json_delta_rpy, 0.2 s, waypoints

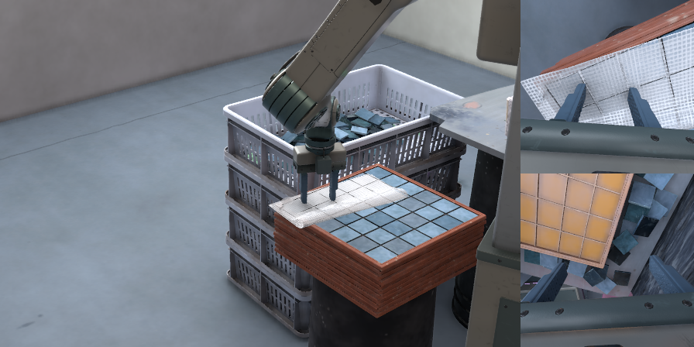R 685 -464 176, 0 0 -100, 0 -100 0, 110. L 373 559 -1, 0 0 -100, 63 -78 0, 56. Camera -1215 -130 947, 79 41 -46, 47 -88 0

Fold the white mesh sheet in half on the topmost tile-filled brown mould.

{"right": {"position": {"x": 0.0, "y": -0.2, "z": -0.3}}, "left": {"position": {"x": 0.0, "y": -0.5, "z": -3.6}}}
